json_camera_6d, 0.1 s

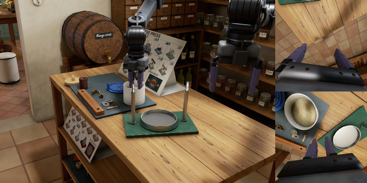R -8 -28 1170, -1 92 40, 92 16 -35, 28. L 255 -11 752, -2 91 40, 99 7 -12, 94. Base. Camera 1399, 1 -92 -40
{"right": {"position": [-0.008, -0.028, 1.170], "rotation": [0.383, -0.366, 0.848, 0.924, 0.159, -0.349], "gripper": 0.028}, "left": {"position": [0.255, -0.011, 0.752], "rotation": [0.137, -0.398, 0.907, 0.990, 0.073, -0.118], "gripper": 0.094}, "base": [0.000, 0.000, 0.000]}

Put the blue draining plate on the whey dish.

{"right": {"position": [-0.031, -0.041, 1.205], "rotation": [0.243, -0.390, 0.888, 0.970, 0.104, -0.220], "gripper": 0.028}, "left": {"position": [0.255, -0.011, 0.752], "rotation": [0.137, -0.397, 0.907, 0.990, 0.072, -0.118], "gripper": 0.094}, "base": [0.000, 0.000, 0.000]}
